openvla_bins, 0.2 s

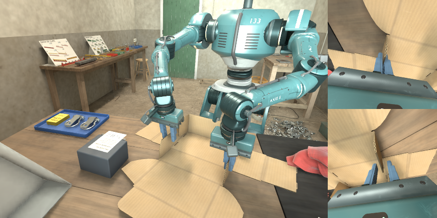R 20 101 711, 12 82 56, -85 -21 49, 28. L 198 174 590, 8 86 50, -85 -20 49, 2. Base. Camera 442, 1 -91 -40

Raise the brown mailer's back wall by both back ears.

126 128 129 128 128 128 65 129 122 133 101 122 144 0 128 128 128
